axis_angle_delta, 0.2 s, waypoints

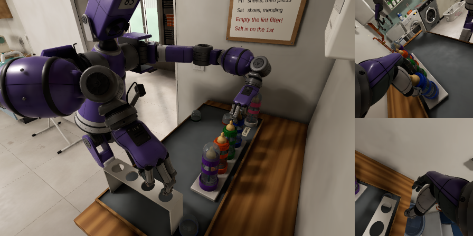R 528 -317 1144, 0 1 -100, 98 -17 0, 64, tips 15 7 124, 24 86 125, 6 86 126, -10 40 66. L 573 183 1047, 0 0 -100, 16 99 0, 46, tips 16 -16 125, 24 -76 125, 6 -77 125, -11 -43 55. Base. Camera 733 -527 1477, -47 71 -53, 84 54 -2

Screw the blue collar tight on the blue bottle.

right position: 0.0 0.0 0.0; gripper: 6.4; thumb: 0.0 -0.1 0.0; index: 0.0 0.0 0.0; middle: 0.0 0.0 0.0; ring: 0.0 0.0 0.0
left position: 0.0 0.1 -0.1; rotation: 0.02 0.02 1.00 13.0; gripper: 4.8; thumb: 0.0 0.1 0.0; index: 0.0 -0.1 0.0; middle: 0.0 -0.3 0.0; ring: 0.0 0.0 0.0
base: 0.0 0.0 0.0
